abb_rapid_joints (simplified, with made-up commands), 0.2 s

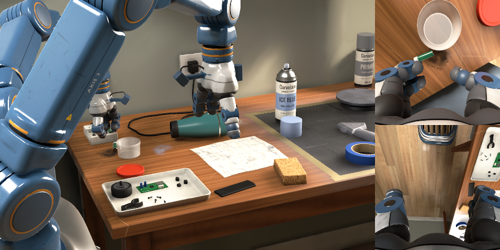R joints -28 33 5 90 -21 70 -48, 447 19 295, 0 0 -100, 0 100 0, 115, tips 0 -72 116, 15 70 117, -15 70 117. L joints 65 43 16 69 -20 57 12, 345 634 70, 5 -10 -99, -54 -84 6, 40, tips 0 32 108, 15 -31 109, -15 -31 109. Torso joints 133. Camera 5 -1050 712, 31 88 -35, 94 -34 -3
T_ROB_R: MoveAbsJ [-27.5,32.6,5.3,90.0,-21.0,69.9,-48.3], v10, fine, tool0;
T_ROB_R: g_MoveTo 114.6;
T_ROB_R: Set_thumb [0.0,-71.6,115.8];
T_ROB_R: Set_index [15.3,70.4,117.4];
T_ROB_R: Set_middle [-15.3,70.4,117.4];
T_ROB_L: MoveAbsJ [65.3,43.1,16.0,68.8,-20.2,57.1,11.7], v10, fine, tool0;
T_ROB_L: g_MoveTo 40.2;
T_ROB_L: Set_thumb [0.0,31.6,107.8];
T_ROB_L: Set_index [15.3,-31.1,109.5];
T_ROB_L: Set_middle [-14.9,-31.4,109.4];
Set_torso [132.9];

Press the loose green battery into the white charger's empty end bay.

T_ROB_L: MoveAbsJ [64.5,45.9,18.2,63.9,-25.2,60.6,-5.2], v100, fine, tool0;
T_ROB_L: g_MoveTo 34.8;
T_ROB_L: Set_thumb [0.0,29.6,107.8];
T_ROB_L: Set_index [15.3,-27.6,109.4];
T_ROB_L: Set_middle [-14.9,-27.9,109.4];
